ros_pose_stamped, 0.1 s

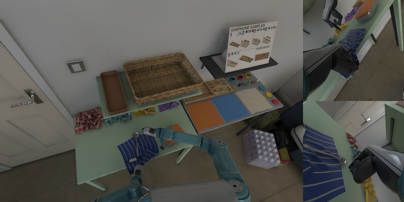R 559 -45 79, 32 12 -94, 56 77 29, 0, tips 21 44 80, 17 47 124, 7 44 75. L 334 64 15, 4 -1 -100, -94 33 -4, 0, tips 14 -43 123, 20 -56 125, 3 -52 124. Base. Camera 156 110 1095, 53 -23 -81, -32 -95 6
right_pose: {position: {x: 0.5594, y: -0.0454, z: 0.0794}, orientation: {x: 0.318, y: 0.932, z: 0.109, w: 0.135}}
right_gripper: {position: 0.0000}
right_thumb: {thumb_x: 0.0213, thumb_y: 0.0438, thumb_z: 0.0803}
right_index: {index_x: 0.0173, index_y: 0.0469, index_z: 0.1242}
right_middle: {middle_x: 0.0066, middle_y: 0.0438, middle_z: 0.0746}
left_pose: {position: {x: 0.3339, y: 0.0641, z: 0.0149}, orientation: {x: -0.578, y: 0.816, z: -0.014, w: 0.012}}
left_gripper: {position: 0.0000}
left_thumb: {thumb_x: 0.0144, thumb_y: -0.0431, thumb_z: 0.1228}
left_index: {index_x: 0.0195, index_y: -0.0558, index_z: 0.1254}
left_middle: {middle_x: 0.0034, middle_y: -0.0519, middle_z: 0.1240}
base: {forward: 0.0000, left: 0.0000, turn_left: 0.000}

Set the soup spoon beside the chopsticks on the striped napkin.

right_pose: {position: {x: 0.5408, y: -0.0532, z: 0.0675}, orientation: {x: 0.281, y: 0.954, z: 0.046, w: 0.091}}
right_index: {index_x: 0.0169, index_y: 0.0475, index_z: 0.1247}
left_pose: {position: {x: 0.3341, y: 0.0638, z: 0.0151}, orientation: {x: -0.578, y: 0.816, z: -0.014, w: 0.012}}
left_thumb: {thumb_x: 0.0184, thumb_y: -0.0638, thumb_z: 0.1135}
left_index: {index_x: 0.0196, index_y: -0.0377, index_z: 0.1174}
left_middle: {middle_x: 0.0042, middle_y: -0.0460, middle_z: 0.1209}
